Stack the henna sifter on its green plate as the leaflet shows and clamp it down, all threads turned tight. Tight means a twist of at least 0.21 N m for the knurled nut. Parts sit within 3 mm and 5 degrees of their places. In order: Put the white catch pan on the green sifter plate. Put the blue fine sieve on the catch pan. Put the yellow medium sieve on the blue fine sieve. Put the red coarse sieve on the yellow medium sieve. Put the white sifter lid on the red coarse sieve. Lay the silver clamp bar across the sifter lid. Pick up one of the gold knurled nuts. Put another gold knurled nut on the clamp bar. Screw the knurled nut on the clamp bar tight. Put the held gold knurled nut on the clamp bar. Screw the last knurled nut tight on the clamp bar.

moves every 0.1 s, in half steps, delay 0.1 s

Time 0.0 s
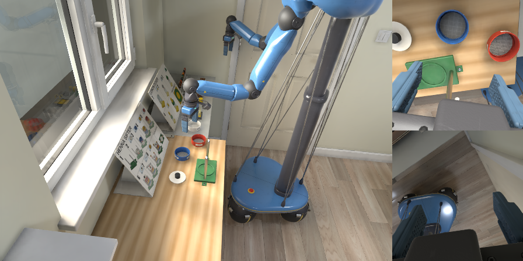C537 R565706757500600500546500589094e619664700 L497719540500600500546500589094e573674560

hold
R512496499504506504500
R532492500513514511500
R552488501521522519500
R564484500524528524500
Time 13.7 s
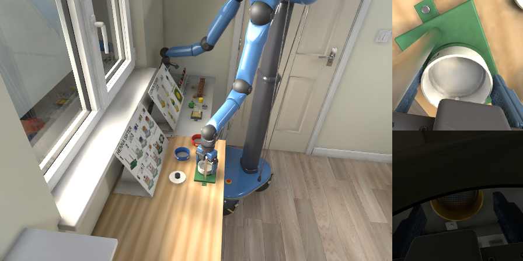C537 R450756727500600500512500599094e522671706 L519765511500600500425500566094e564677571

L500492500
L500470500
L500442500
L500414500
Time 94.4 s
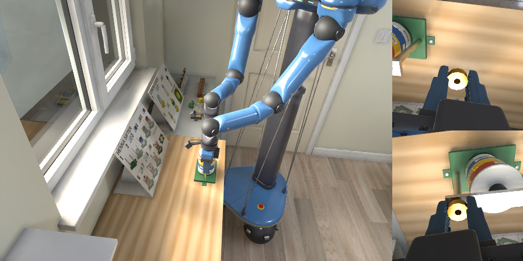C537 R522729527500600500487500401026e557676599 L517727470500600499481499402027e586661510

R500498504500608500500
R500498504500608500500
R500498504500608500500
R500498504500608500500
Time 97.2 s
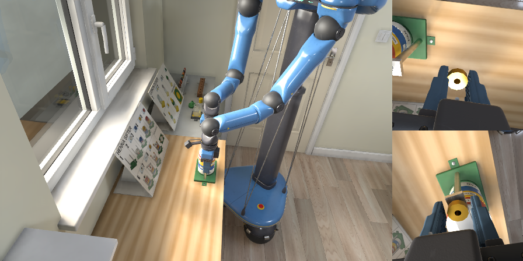C537 R522730527500600500597500475036e557676599 L517727470500600499481499402027e586661510

hold
hold
hold
R500500500500456500500
R500500500500410500500
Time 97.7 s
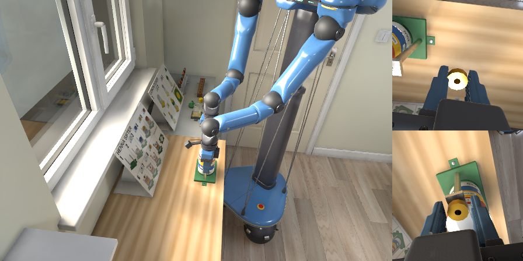C537 R522729527500600500597500475036e557676599 L517727470500600499481499402027e586661510

R500500500500394500500
R500500500500392500500
R500500500500392500500
R500498500500392500500
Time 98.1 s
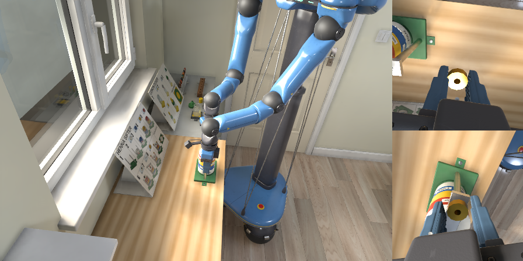C537 R521730527500600500583500555036e557676599 L517727470500600499481499402027e586661510

R502498502500392500500
R502498502500392498500
R500500500500392498500
R500500500500392500500
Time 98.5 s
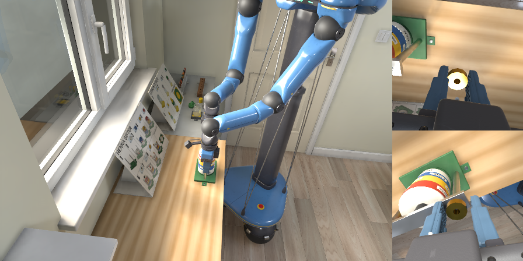C537 R522729527501600500516500599036e556676599 L517727470500600499481499402027e586661510

R500500500500392500500
R500500500500392500500
R500498500500392500500
R500498500500392500500
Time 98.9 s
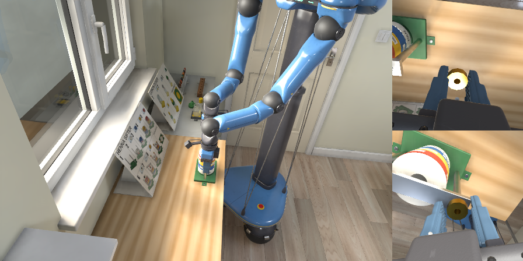C537 R521729527501600500447500585036e556676599 L517727470500600499481499402027e586661510

R500500500500392500500
R500500502500392500500
R502500500500392500500
R500500500500392500500
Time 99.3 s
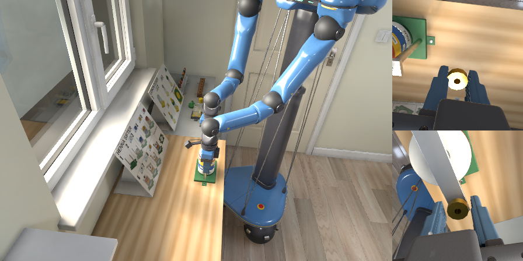C537 R521729527500600500402500519036e556676599 L517727470500600499481499402027e586661510

R500498500500392500500
R500498500500394500500
R500500500500392500500
R500500500500392500500
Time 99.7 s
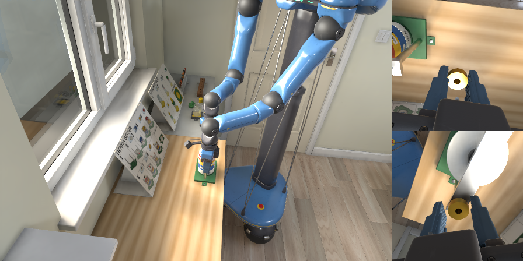C537 R521729527500600501425500434036e556676599 L517727470500600499481499402027e586661510

R500500500500392500500
R500498500500392500500
R502498502500392500500
R502500502498392500500
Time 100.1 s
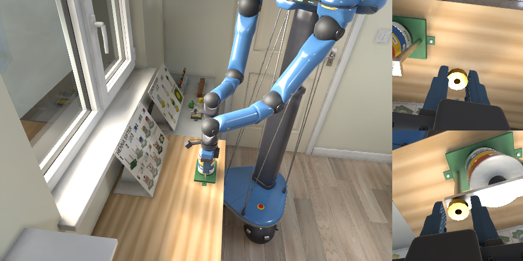C537 R521729527500600501487501401036e556676599 L517727470500600499481499402027e586661510

R500500500500392500500
R500500500500398500483
R500500500500430500500
R500500502500466500500
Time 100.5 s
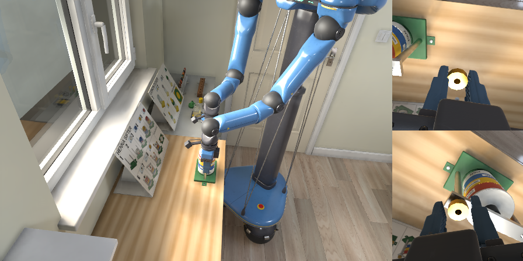C537 R522729527500600500563500422036e557676599 L517727470500600499481499402027e586661510

R500498500500488500500
hold
hold
R500498502500500500492
hold
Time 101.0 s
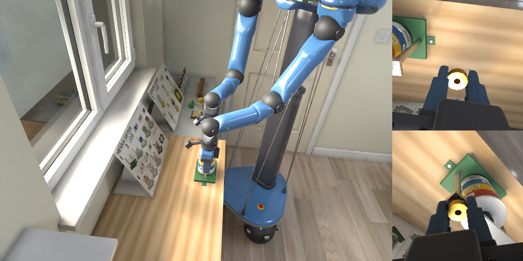C537 R522730527500600500574500433026e557676599 L517727470500600499481499402027e586661510

hold
R500498502500546500500
R500498502500590500500
R500498502500606500500
R500498502500608500500
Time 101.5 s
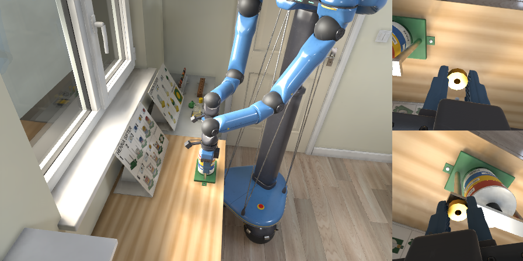C537 R522730527500600500530500405026e557676599 L517727470500600499481499402027e586661510

R500498502500610500500
R500498502500610500500
R500498502500608500500
R500498504500608500500
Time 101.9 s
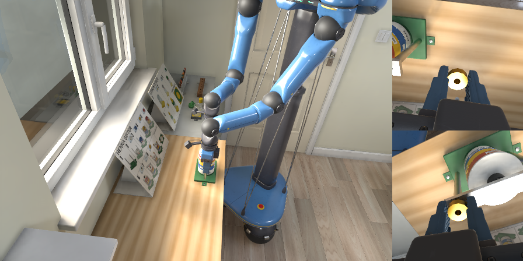C537 R522730527500600500459500409026e557676599 L517727470500600499481499402027e586661510

R500498504500608500500
R500498504500610500500
R500498504500610500500
R500498504500608500500
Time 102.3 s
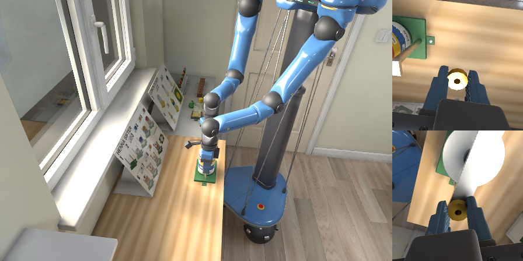C537 R521730527500600500406500467026e557676599 L517727470500600499481499402027e586661510

R500498504500608500500
R502498504502608500500
R502498504502608500500
R502498504500610500500
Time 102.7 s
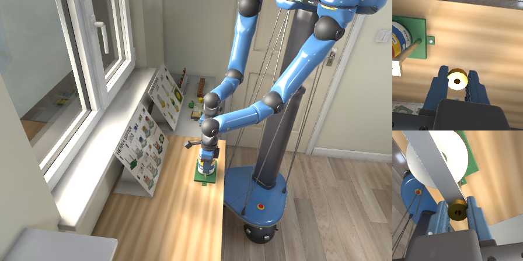C537 R521730527500600500416500555026e556676599 L516727470500600499481499402027e586661510

R502498504500610500500
R502498504500608500500
R502498504500608500500
R502498504500608500500
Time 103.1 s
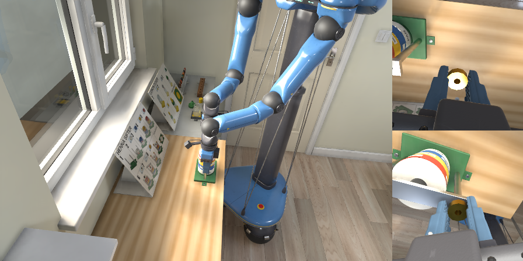C537 R521730527500600500473500596026e556676599 L517727470500600499481499402027e586661510

R502498504500608500500
R502498502500610500500
R502498502500610500500
R502498502500608500500
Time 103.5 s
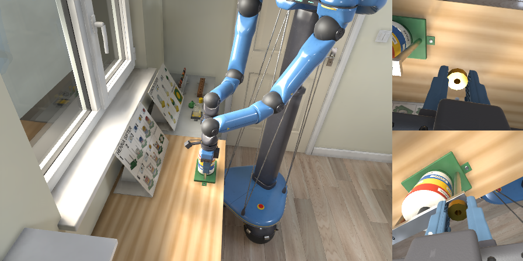C537 R521730527500600500561500579026e557676599 L517727470500600499481499402027e586661510

R502498502500608500500
R502498502500608500500
R502498502500608500500
R502498500500602500510
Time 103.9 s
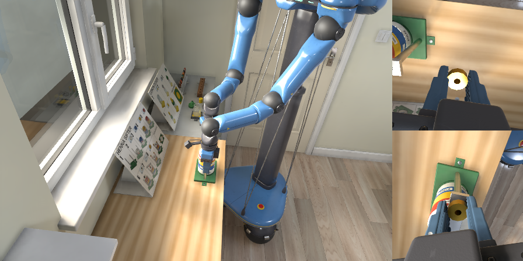C537 R521730527500600500600500510026e557676599 L517727470500600499481499402027e586661510

R502498500500570500500
R502498500500534500500
R500498500500514500500
hold
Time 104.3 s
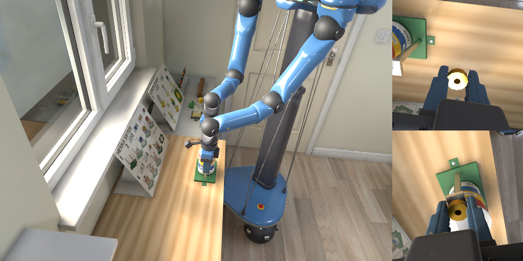C537 R521730527500600500597500475026e557676599 L517727470500600499481499402027e586661510

hold
hold
hold
hold
